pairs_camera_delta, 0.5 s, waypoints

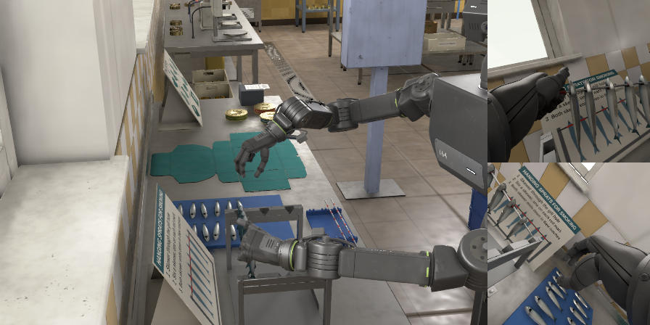R 16 28 1631, -22 93 29, -90 -9 -42, 29, tips 12 19 104, 20 60 105, 5 60 105, -8 34 55, -18 33 50. L -5 187 1314, -53 37 76, 77 59 25, 0, tips 46 -84 65, 19 -39 47, 4 -38 45, -11 -35 39, -25 -37 42. Base. Camera 890, -2 -92 -39

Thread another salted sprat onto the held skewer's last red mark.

R: position x=+0 y=+0 z=+0 grip=+6 thumb thumb_x=+0 thumb_y=-8 thumb_z=+1 index index_x=-2 index_y=+10 index_z=+1 middle middle_x=-1 middle_y=-9 middle_z=-7 ring ring_x=+0 ring_y=+0 ring_z=-1 little little_x=+0 little_y=+0 little_z=+0 | L: position x=+1 y=+2 z=+1 rotation rx=+0.0 ry=+0.0 rz=-0.1 thumb thumb_x=+0 thumb_y=+0 thumb_z=+0 index index_x=+0 index_y=-2 index_z=-1 middle middle_x=+0 middle_y=-2 middle_z=-1 ring ring_x=+0 ring_y=-2 ring_z=-1 little little_x=+0 little_y=+0 little_z=+0 | base forward=+0 left=+0 turn_left=+0.0
